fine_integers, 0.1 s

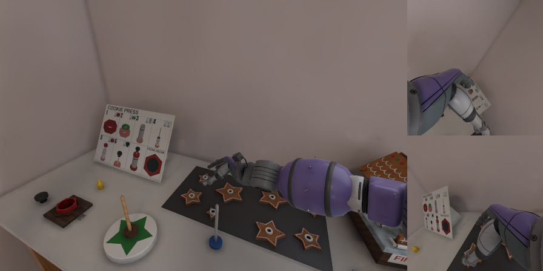R 684 -138 145, 33 76 -56, 92 -40 0, 54, tips 15 0 125, 15 94 126, 6 43 74, -10 40 66. L 482 240 594, 52 -76 -40, -83 -56 0, 96, tips 15 12 123, 21 -106 124, 4 -106 125, -13 -107 122. Base. Camera 167 -18 549, 88 -18 -44, -20 -98 0
68372,-13760,14548,-20073,-13167,-10595,5395,1520,-38,12459,1473,9365,12550,639,4349,7436,-991,4031,6567,48233,23956,59425,20109,-10594,13121,9600,1502,1196,12309,2112,-10563,12425,395,-10617,12531,-1256,-10691,12154,0,0,0

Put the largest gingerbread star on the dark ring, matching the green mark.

68482,-14239,14296,-20075,-13166,-10592,5440,1545,-82,12460,1467,9381,12548,641,4355,7385,-990,4039,6568,48264,23983,59409,20109,-10590,13119,9600,1501,1196,12309,2112,-10563,12425,395,-10617,12531,-1257,-10692,12154,4,3,1
